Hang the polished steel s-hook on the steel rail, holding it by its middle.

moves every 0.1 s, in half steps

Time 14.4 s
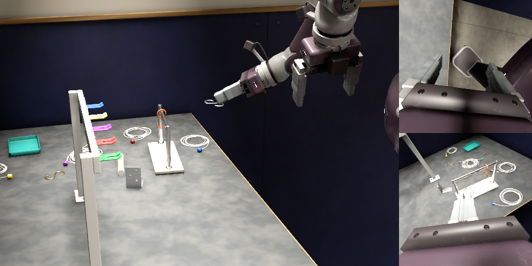C520 R514606606413548513515500599002e598522581 L563576508505590543597485519094e599469472

B494506497
hold
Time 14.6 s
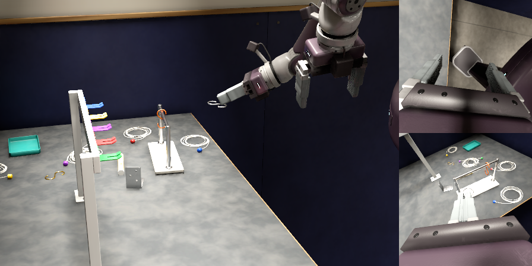C520 R516606604414548513515500599002e599522579 L564576506506590543597485518094e599469470

hold
hold
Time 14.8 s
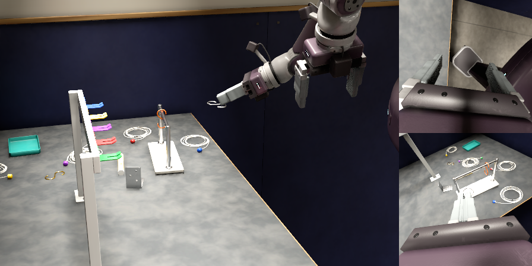C520 R515607605414549513515500599002e599522579 L563576507506590543597485518094e599469470

hold
hold
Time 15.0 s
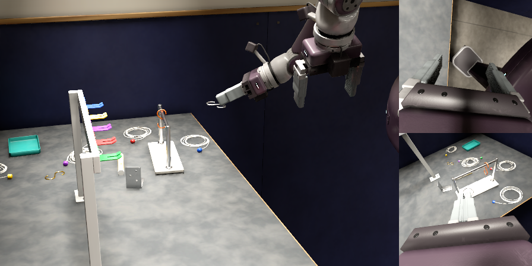C520 R515607606414549513515500599002e599522579 L563576508506590543597485518094e599469471

R503500500508496501500
R500506506517490501500
